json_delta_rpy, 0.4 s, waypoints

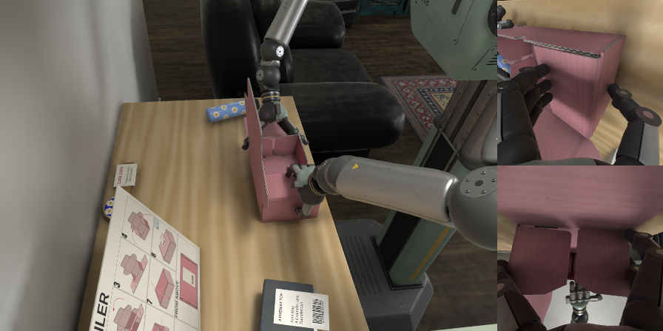R 412 -120 41, -5 75 -66, -98 -16 -10, 126, tips 0 -102 125, 23 65 146, 0 102 129, -23 74 146. L 394 104 88, 12 -53 -84, 5 85 -53, 79, tips 0 49 145, 23 -49 147, 0 -48 147, -23 -48 147. Base. Camera 618 734 852, -10 -69 -72, -99 11 3

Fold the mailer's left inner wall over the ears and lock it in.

{"right": {"position": {"x": 1.1, "y": -0.7, "z": -3.8}, "rotation": {"roll": 0.1, "pitch": -5.0, "yaw": -0.4}, "thumb": {"thumb_x": 0.0, "thumb_y": 1.9, "thumb_z": 1.8}, "index": {"index_x": 0.0, "index_y": -4.5, "index_z": 2.4}, "middle": {"middle_x": 0.0, "middle_y": -0.6, "middle_z": 0.0}, "ring": {"ring_x": 0.0, "ring_y": -13.9, "ring_z": 3.8}}, "left": {"position": {"x": -0.1, "y": 0.7, "z": -0.9}, "rotation": {"roll": 0.1, "pitch": 0.0, "yaw": 0.0}, "grip": 0.62, "thumb": {"thumb_x": 0.0, "thumb_y": -0.2, "thumb_z": 0.0}, "index": {"index_x": 0.0, "index_y": 1.9, "index_z": 0.0}, "middle": {"middle_x": 0.0, "middle_y": 0.5, "middle_z": -0.2}, "ring": {"ring_x": 0.0, "ring_y": -1.0, "ring_z": 0.0}}, "base": {"forward": -0.3, "left": -0.1, "turn_left": 0.0}}
